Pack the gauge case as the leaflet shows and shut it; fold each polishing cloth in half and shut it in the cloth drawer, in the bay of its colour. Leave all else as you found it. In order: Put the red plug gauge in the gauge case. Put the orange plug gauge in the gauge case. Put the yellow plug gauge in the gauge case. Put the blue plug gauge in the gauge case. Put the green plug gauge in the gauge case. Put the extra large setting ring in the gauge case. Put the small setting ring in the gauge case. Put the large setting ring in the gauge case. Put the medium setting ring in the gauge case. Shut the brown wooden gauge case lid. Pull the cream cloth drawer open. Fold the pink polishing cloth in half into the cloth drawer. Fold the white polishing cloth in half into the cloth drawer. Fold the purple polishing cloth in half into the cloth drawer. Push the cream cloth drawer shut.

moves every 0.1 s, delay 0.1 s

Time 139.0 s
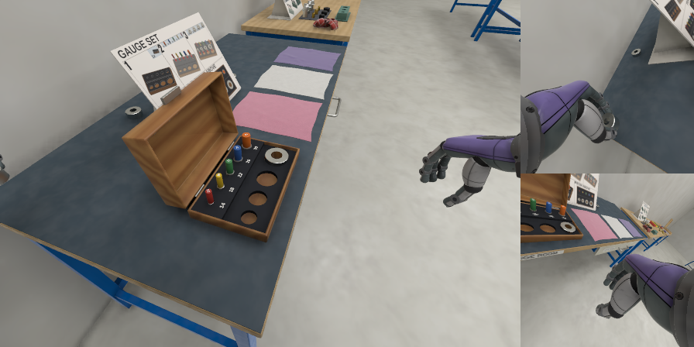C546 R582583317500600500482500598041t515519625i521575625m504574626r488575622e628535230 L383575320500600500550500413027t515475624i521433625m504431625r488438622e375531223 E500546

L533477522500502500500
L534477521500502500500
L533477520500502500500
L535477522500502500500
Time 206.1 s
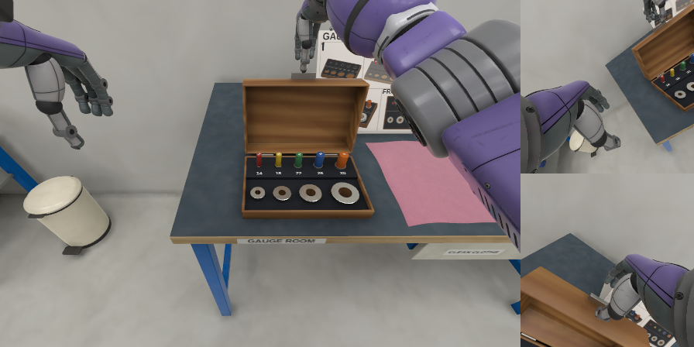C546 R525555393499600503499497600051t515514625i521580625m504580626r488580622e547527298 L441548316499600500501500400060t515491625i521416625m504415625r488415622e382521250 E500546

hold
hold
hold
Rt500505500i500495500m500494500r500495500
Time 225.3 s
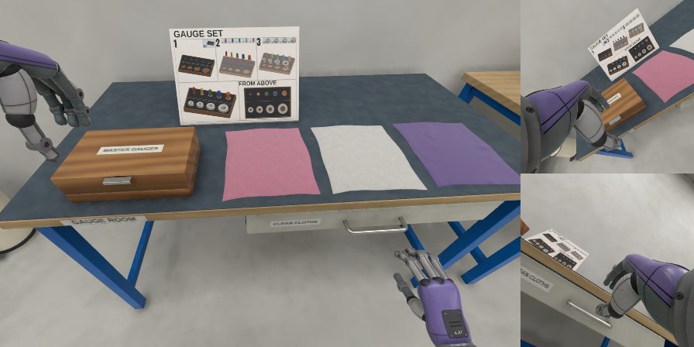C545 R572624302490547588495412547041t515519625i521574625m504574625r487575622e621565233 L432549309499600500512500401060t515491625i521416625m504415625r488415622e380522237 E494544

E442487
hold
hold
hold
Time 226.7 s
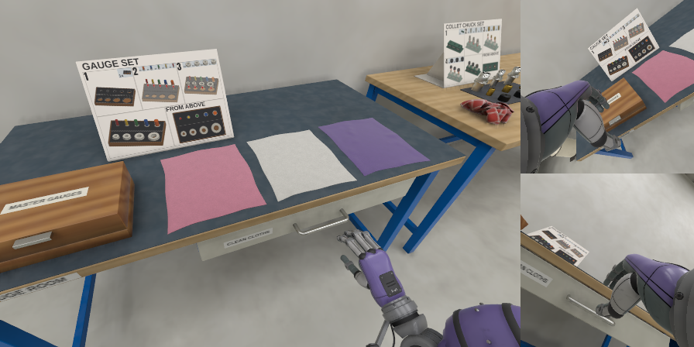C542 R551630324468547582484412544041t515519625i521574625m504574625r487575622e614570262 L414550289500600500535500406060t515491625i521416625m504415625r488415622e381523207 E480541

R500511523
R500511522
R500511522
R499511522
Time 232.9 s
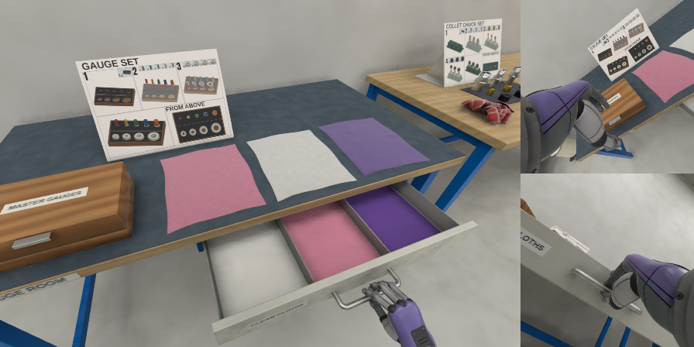C542 R565644302469547582483412544000t514542623i521551624m504551622r488554621e612577251 L414550289500600499535500406060t515491625i521416625m504415625r488415622e381523206 E480541

R503497489
R502497493
hold
hold
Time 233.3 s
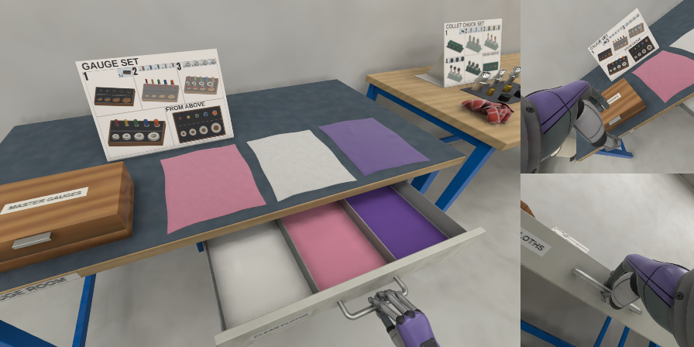C542 R566644298469547583484412544000t514542623i521551624m504551622r488554621e613576250 L414550289500600499535500406060t515491625i521416625m504415625r488415622e381523206 E480541

hold
R500497497
R501497495
R502497493
R502497492
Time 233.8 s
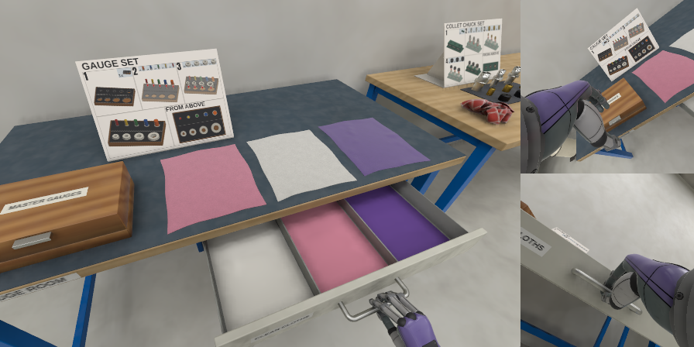C542 R567644297469547583484412544000t514542623i521551624m504551622r488554621e613576250 L414550289500600499535500406060t515491625i521416625m504415625r488415622e381523206 E480541

R502497492
R502497492
R502497492
R502497492
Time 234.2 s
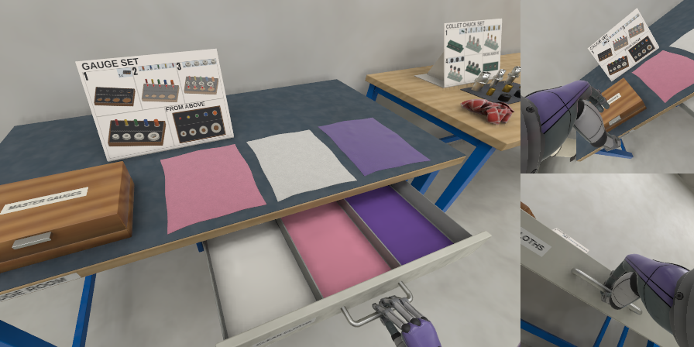C542 R567644295469547583483412544000t514542623i521551624m504551622r488554621e613576249 L414550289500600499535500406060t515491625i521416625m504415625r488415622e381523206 E480541

R502497492
R502497492
R502498492
R502498492
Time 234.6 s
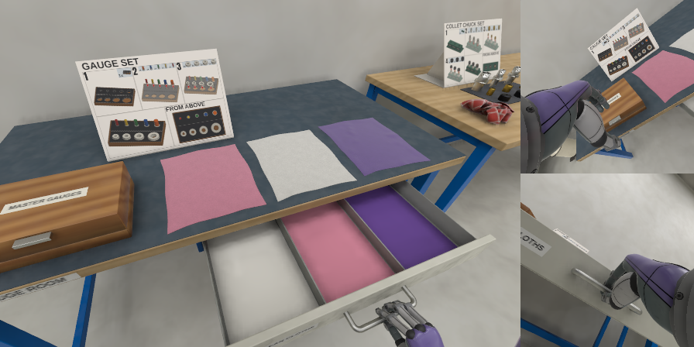C542 R568644292469547583483412544000t514542623i521551624m504551622r488554621e614576248 L414550289500600500535500406060t515491625i521416625m504415625r488415622e381523206 E480541

R502498493
R502498493
R502497493
R503497492
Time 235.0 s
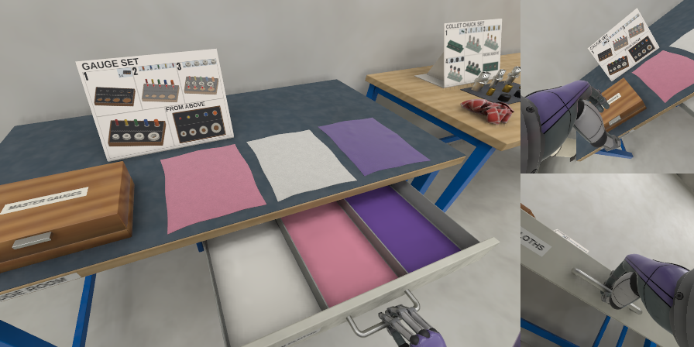C542 R569644290469547583484412544000t514542623i521551624m504551622r488554621e614576247 L414550289500600500535500406060t515491625i521416625m504415625r488415622e381523206 E480541

R503498492
R502498493
R502497493
R502497493
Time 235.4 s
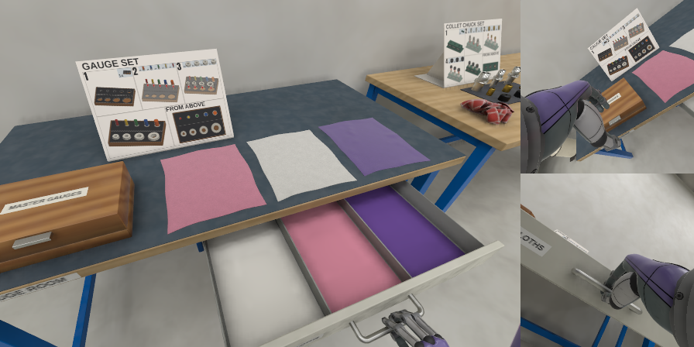C542 R570644288469547583484412544000t514542623i521551624m504551622r488554621e614576246 L414550289500600500535500406060t515491625i521416625m504415625r488415622e381523206 E480541

R502497493
R502497493
R502497492
R502497492
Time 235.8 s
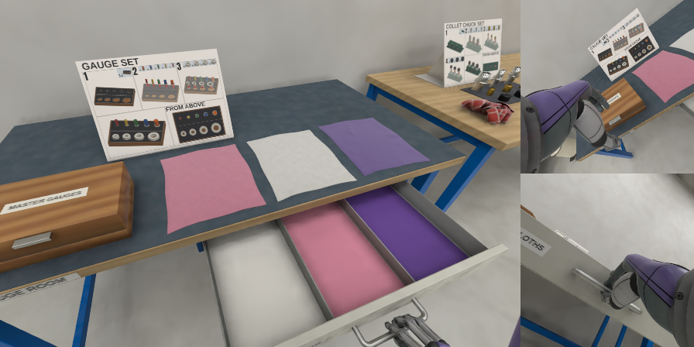C542 R571644285469547583484412544000t514542623i521551624m504551622r488554621e614576246 L414550289500600499535500406060t515491625i521416625m504415625r488415622e381523206 E480541

R502497492
R502497492
R502497492
R501497492
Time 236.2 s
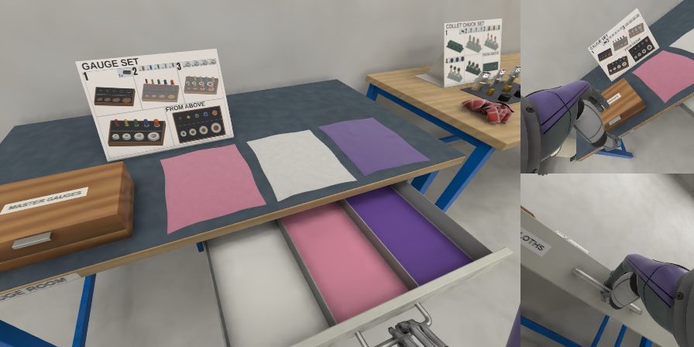C542 R572644283469547583483412544000t514542623i521551624m504551622r488554621e614576245 L414550289500600500535500406060t515491625i521416625m504415625r488415622e381523206 E480541

R501497492
R501497491
R501497491
R501497492
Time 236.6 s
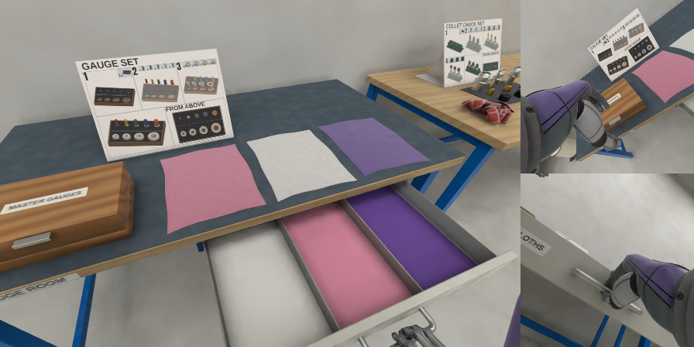C542 R573644281469547583483412544000t514542623i521551624m504551622r488554621e614576244 L414550289500600500535500406060t515491625i521416625m504415625r488415622e381523206 E480541

R501497492
R501497492
R501497491
R501497491
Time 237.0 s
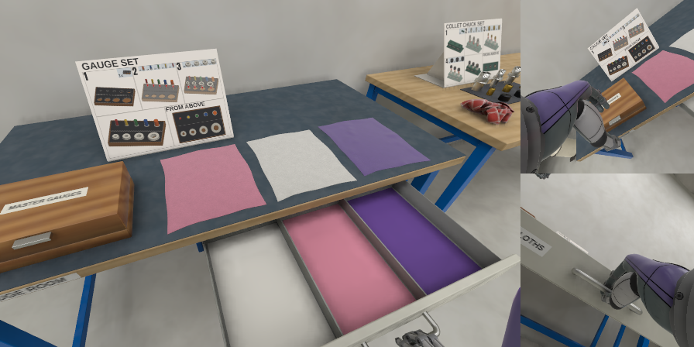C542 R573644278469547583484412544000t514542623i521551624m504551622r488554621e614576243 L414550289500600499535500406060t515491625i521416625m504415625r488415622e381523206 E480541

R501497491
R501497492
R501497492
R501497491
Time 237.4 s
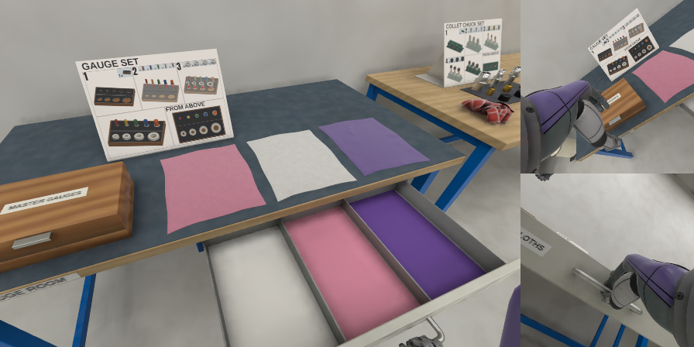C542 R574644276469547583483412544000t514542623i521551624m504551622r488554621e614576242 L414550289500600500535500406060t515491625i521416625m504415625r488415622e381523206 E480541

R501497491
R501497491
R501497491
R501497491
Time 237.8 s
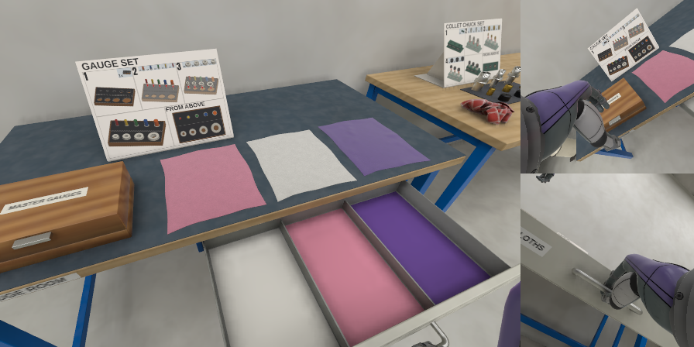C542 R575644274469547583483412544000t514542623i521551624m504551622r488554621e614576241 L414550289500600499535500406060t515491625i521416625m504415625r488415622e381523206 E480541

R501497492
R501497492
R501497492
R501497492
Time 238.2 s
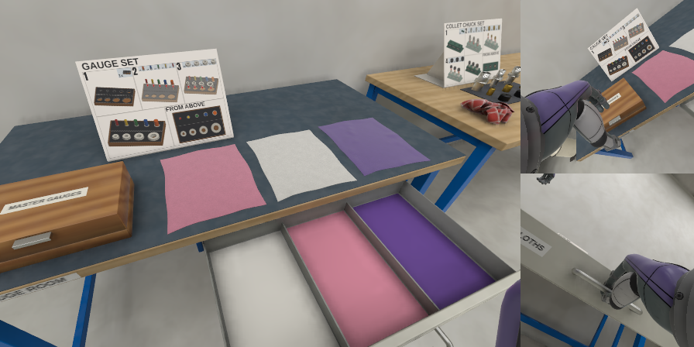C542 R576644271469547583484412544000t514542623i521551624m504551622r488554621e614576240 L414550289500600500535500406060t515491625i521416625m504415625r488415622e381523206 E480541

R501497492
R501497491
R502497491
R501497492
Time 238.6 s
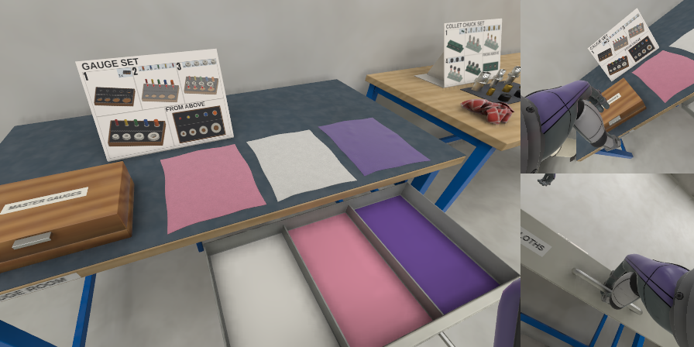C542 R577644269469547583484412544000t514542623i521551624m504551622r488554621e614577239 L414550289500600499535500406060t515491625i521416625m504415625r488415622e381523206 E480541

R501497492
R502497490
R499499500
R499498500
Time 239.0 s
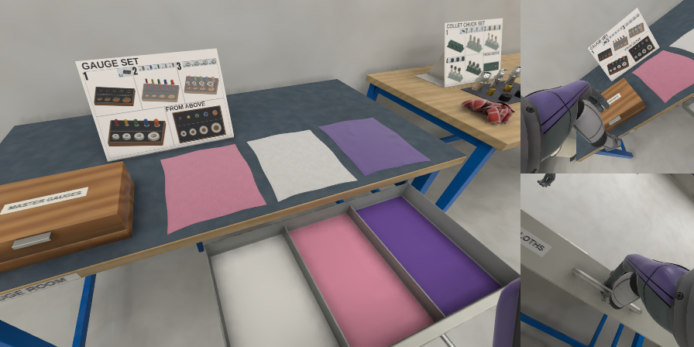C542 R577644268469547583484412544000t514543623i521552624m504551623r488555621e614577238 L414550289500600499535500406060t515491625i521416625m504415625r488415622e381523206 E480541

Rm501496498
hold
hold
hold
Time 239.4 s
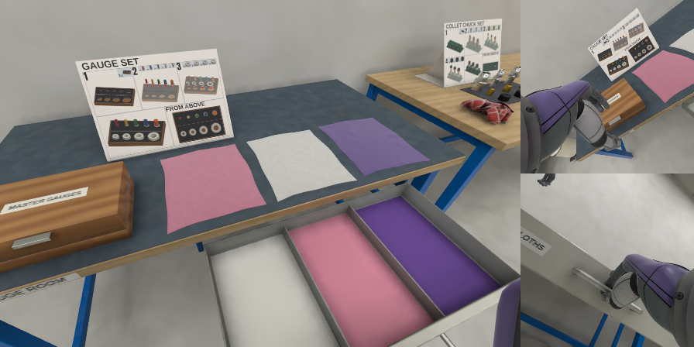C542 R577645269469547583484412544000t514543623i521551624m505550622r488553620e614577238 L414550289500600499535500406060t515491625i521416625m504415625r488415622e381523206 E480541

R500500500
hold
R500499499
Rt505527486
Rt504521490i499488495m500497499r500499500 Lt500498500i500502500m500503500r500502500
Rt501507497i500496498m500499499 Lt500496500i500505500m500505500r500505500
